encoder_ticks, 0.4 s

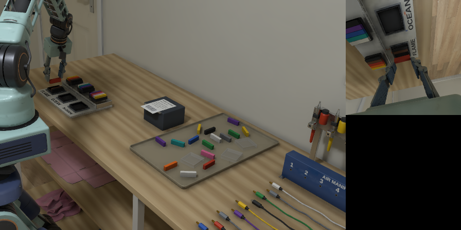R joints -53 57 3 73 20 35 -56, 378 594 847, -3 35 -94, -100 -9 0, 49. Torso joints 368. Base. Camera -224 -1047 1533, 54 71 -45, 81 -58 6
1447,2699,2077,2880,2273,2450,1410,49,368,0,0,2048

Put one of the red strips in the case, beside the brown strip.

1447,2712,2080,2879,2274,2434,1412,44,368,0,0,2048
